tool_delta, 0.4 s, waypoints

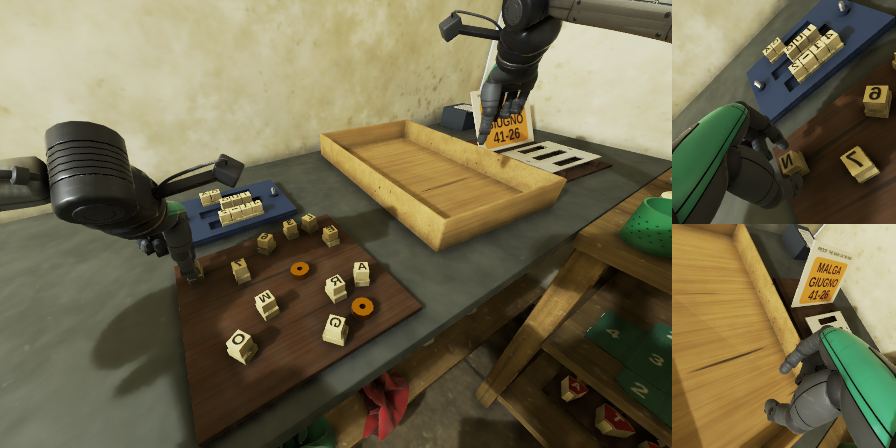R 286 163 517, 2 100 -1, 44 0 90, 20, tips 16 22 124, 15 71 126, 7 43 74, -10 41 66, -22 39 60. L -231 283 290, 0 100 0, 46 0 -89, 19, tips 15 -23 124, 15 -71 125, 7 -44 74, -10 -40 66, -21 -39 59. Base. Head 3 14. Camera 325, -1 59 81, 100 2 0

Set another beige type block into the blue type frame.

R500500500500500500501t500499500i500500500m500500500r500500500l500500500 L500501503500500500499t500498500i500503500m500500500r500500499l500500500 B500500500
